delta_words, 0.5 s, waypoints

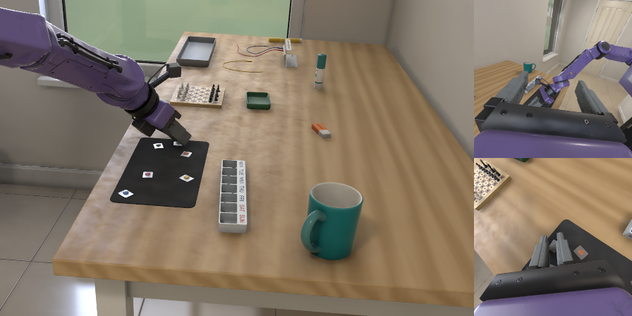R -96 478 1036, 49 72 49, 70 0 -71, 18. L -216 198 1160, 34 7 -94, -94 2 -34, 94. Camera 499, 2 45 89, 100 -6 0

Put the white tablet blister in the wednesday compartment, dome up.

R right 0 tipaway 0 close 10
